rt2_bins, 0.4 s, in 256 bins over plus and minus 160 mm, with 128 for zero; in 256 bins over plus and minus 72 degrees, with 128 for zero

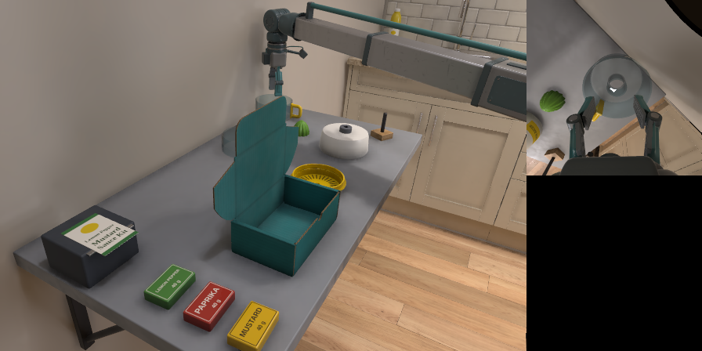R 991 -286 979, 0 0 -100, 70 -71 0, 62. Base. Camera 333 935 1408, 43 -76 -49, -86 -51 2

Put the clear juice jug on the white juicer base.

0 129 128 127 128 128 130 90 128 128 128
